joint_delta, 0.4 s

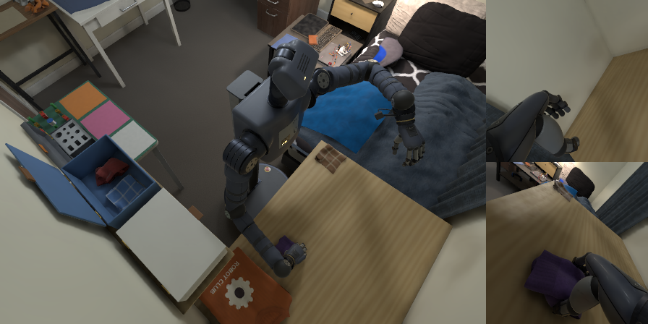R joints 5 18 9 88 55 -95 -88, 420 -275 -5, 0 1 -100, 13 99 1, 71, tips 15 7 126, 21 90 127, 4 96 125, -12 94 121, -27 94 107. L joints 50 67 -32 125 72 -62 19, 508 221 391, 26 -17 -95, -80 51 -31, 50, tips 15 -14 124, 21 -79 126, 4 -79 125, -12 -80 122, -28 -82 109. Torso joints 790. Base. Camera 377 -517 1310, -31 31 -90, 74 67 -3

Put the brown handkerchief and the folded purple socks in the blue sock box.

R499499501499503501498489t501508499i500497499m500497500r499497500l500498501 L501499500500500499500500t500500500i500500500m500500500r500500499l500500500 B500500500
